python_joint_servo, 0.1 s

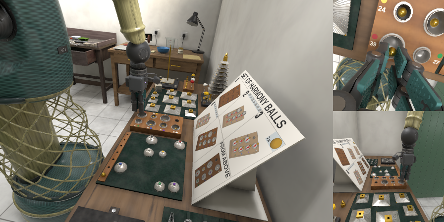R joints 142 -4 15 128 -24 -15 41, 554 -89 66, 0 0 -100, -6 -100 0, 11. Torso joints 577. Camera 705 -696 429, -4 86 -52, 99 10 8
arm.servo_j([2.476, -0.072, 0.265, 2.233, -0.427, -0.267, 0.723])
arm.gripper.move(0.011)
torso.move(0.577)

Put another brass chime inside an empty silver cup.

arm.servo_j([2.456, -0.082, 0.258, 2.228, -0.428, -0.249, 0.723])
arm.gripper.move(0.009)
